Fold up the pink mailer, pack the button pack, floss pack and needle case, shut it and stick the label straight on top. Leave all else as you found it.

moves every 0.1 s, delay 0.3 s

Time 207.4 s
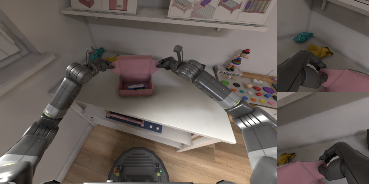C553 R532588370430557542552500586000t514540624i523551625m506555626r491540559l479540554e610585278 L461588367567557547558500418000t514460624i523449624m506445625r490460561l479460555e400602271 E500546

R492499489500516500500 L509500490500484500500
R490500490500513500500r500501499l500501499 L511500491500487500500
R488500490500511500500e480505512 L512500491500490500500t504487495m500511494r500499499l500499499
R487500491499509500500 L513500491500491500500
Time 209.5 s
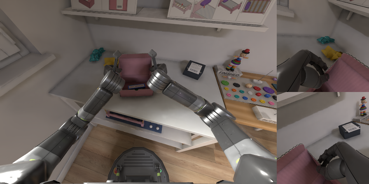C553 R521588361458557571586500551002t518538625i524557627m506553625r490543556l478542551e585595289 L472588360537557574589500455002t518462624i524443626m506447625r490457556l478458551e425610279 E500546

R521500502500491500500t499495500i500506499m500506500r500499501l500499501e532493486 L479500500500509500500t499506500i500494500m500493500r500501501l500501501
R521499497500486500500t498490500i500509499m500513500r500500503l500500503e539491480 L480499496500514500500t498511500i500490499m500486500r500500503l500500503
R518499491500482500500t498486500i500512499m500515500r500499504l500499504 L482500490500518500500t498515500i499486499m500484500r500502505l501502505
R517498489500481500500t498483500i500514500m500517501r500497505l501498506 L483498488501519500500t498518500i499484499m500483500r500501503l501501503
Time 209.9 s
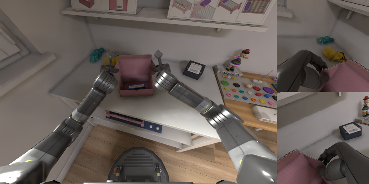C553 R527589362455557568583500556008t518536625i524560627m506556625r490543556l478542551e591595286 L466589360541558571587500451008t518464624i524441626m506443625r490457556l478458551e420610277 E500546

R516499490500481500500t498486500i500512500m500513501r500497504 L484499488501519500500i500488500m500488500r500503504l501502504e458487475
R511498497501480498500m500508500r500498503l500500502 L488497496501519502500i500494500r500502504
R506497505503480497500r500500502l500500502 L494497504502519503500
R503497510504481497500r500500502 L497497509503519504500r500500502l500500502
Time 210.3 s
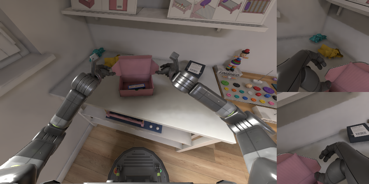C553 R534589359439557555567500574041t516519625i524575626m506575626r490540562l478540557e607591277 L459589356557557559572500431044t515483624i524423625m506424625r490459561l478460556e405609268 E500546

R502497510503482497500 L497497510503519504500
R502496509503482496500r500501502l501499501 L496496510503519504500r500499501
R502495509504481496500 L496496509503518503500r500499501
R503495509504481496500 L497496508503518503500
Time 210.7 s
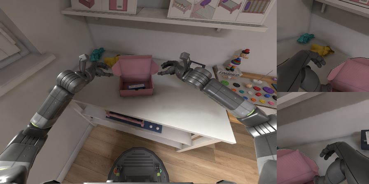C553 R536588360428558538544495590052t515513625i524580626m506580625r490539565l478540559e617584270 L457588357568559543550506414052t515487624i524420625m506420625r490461565l478461559e392602263 E500546

R503496509504481496500 L498496509503519504500
R502496509503481497500 L498496509503519504500
R502496510503482497500 L497496509503519504500
R501496509504482496500 L498496509504519504500
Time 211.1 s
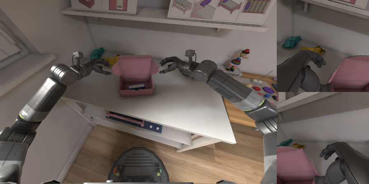C553 R537587364424561521518488598053t515513625i524580626m506580625r490540566l479539560e620577271 L456587361575561527525511404052t515487624i524420625m506419625r490460566l478461560e386594264 E500546

R500496509504481496500 L498496509504519504500
R500495509504481496500 L499496508503519504500
R500496509504480496500 L499496509503519504500
R501496508504481496500 L499496509504518504500
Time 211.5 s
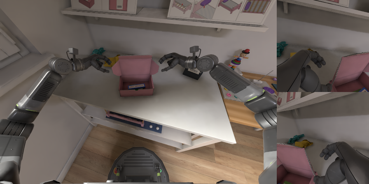C553 R538586367424565504492484598053t515513625i524580626m506580625r490540566l479539560e619572275 L455586365576565509498516401052t515487624i524420625m506419625r490460566l478461560e386588269 E500546

R501495508504481496500 L499496509504518504500
R500495509504481496500 L499495508503519504500
R500496508503482497500 L499496507503518504500
R500497504502489498500 L499497504502512503500
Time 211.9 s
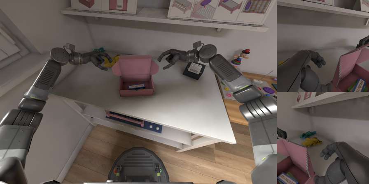C553 R538585371430569485461480590053t515513625i524580626m506580625r490540566l479539560e609574285 L454585368572569490468520408052t515487624i524420625m506419625r490460566l478461560e393585280 E500546

R500498500501496499500 L500498501
hold
hold
hold
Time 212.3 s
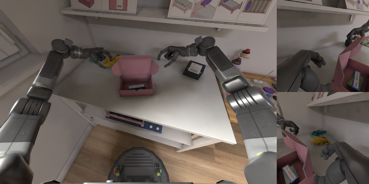C553 R538584373435572476446479581053t515513625i524580626m506580625r490540566l479539560e601571292 L454584370566572480451521415052t515487624i524420625m506419625r490460566l478461560e399581287 E500546

R487500500500499500500 L513500499500499500500
R475500501500498500500e488497508 L526499499
R471499500500497499500 L531499498500501500500
R475498499500496499500 L526498498500502501500
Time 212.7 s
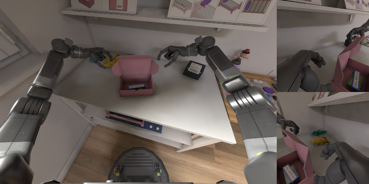C553 R538584373435572476446479581053t515513625i524580626m506580625r490540566l479539560e601571292 L454584370566572480452521415052t515487624i524420625m506419625r490460566l478461560e399580288 E500546

R479498498500494499500 L523498498501505501500
R481499497501492499500 L521498499501507501500
R482499496503490499500 L520499498502510501500
R482499494504488498500 L519500497504512502500
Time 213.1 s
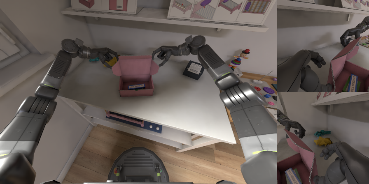C553 R527584373437572472441479578053t515513625i524580626m506580625r490540566l479539560e596570296 L466584370565573479450520416052t515487624i524420625m506419625r490460566l478461560e403582289 E500546

R483499492507487498500 L518500494507513503500t501499500
R484501490509488498500t501502499 L517501491509512503500
R491503486513492499500 L512503487513507502500t501497500
R497505483517496501500t501504500 L506506484516503501500
